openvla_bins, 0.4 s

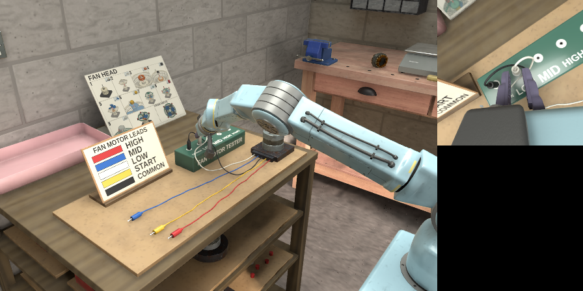R -65 -36 1349, -35 30 89, 89 -19 41, 19. Base. Camera 1484, 0 -89 -45

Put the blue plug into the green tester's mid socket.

118 117 81 80 150 144 68 128 128 128
